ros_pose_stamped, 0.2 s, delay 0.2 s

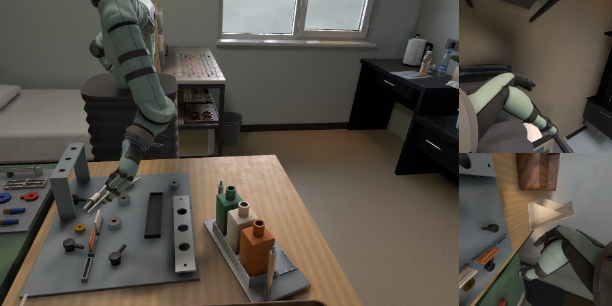R -12 -762 1048, -68 -4 -73, 6 -100 0, 35, tips 13 6 105, 12 72 105, 5 36 62. L 145 240 812, 82 -57 -10, -7 -27 96, 81, tips 13 10 103, 18 -89 104, 3 -90 105. Base. Camera 134 -1382 1469, 16 87 -47, 99 -16 4
right_pose: {position: {x: -0.0117, y: -0.7616, z: 1.0483}, orientation: {x: 0.930, y: 0.027, z: -0.366, w: 0.011}}
right_gripper: {position: 0.0354}
right_thumb: {thumb_x: 0.0125, thumb_y: 0.0062, thumb_z: 0.1046}
right_index: {index_x: 0.0125, index_y: 0.0722, index_z: 0.1052}
right_middle: {middle_x: 0.0053, middle_y: 0.0362, middle_z: 0.0620}
left_pose: {position: {x: 0.1446, y: 0.2399, z: 0.8117}, orientation: {x: 0.695, y: 0.255, z: 0.387, w: 0.550}}
left_gripper: {position: 0.0806}
left_thumb: {thumb_x: 0.0127, thumb_y: 0.0103, thumb_z: 0.1033}
left_index: {index_x: 0.0178, index_y: -0.0890, index_z: 0.1043}
left_middle: {middle_x: 0.0035, middle_y: -0.0895, middle_z: 0.1052}
base: {forward: 0.0000, left: 0.0000, turn_left: 0.000}

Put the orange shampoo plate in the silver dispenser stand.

right_pose: {position: {x: -0.0578, y: -0.7641, z: 0.9873}, orientation: {x: 0.925, y: 0.004, z: -0.379, w: 0.002}}
right_gripper: {position: 0.0357}
right_thumb: {thumb_x: 0.0126, thumb_y: 0.0065, thumb_z: 0.1046}
right_index: {index_x: 0.0125, index_y: 0.0720, index_z: 0.1052}
right_middle: {middle_x: 0.0054, middle_y: 0.0363, middle_z: 0.0621}
left_pose: {position: {x: 0.1446, y: 0.2397, z: 0.8115}, orientation: {x: 0.695, y: 0.255, z: 0.387, w: 0.550}}
base: {forward: -0.0002, left: 0.0001, turn_left: 0.000}
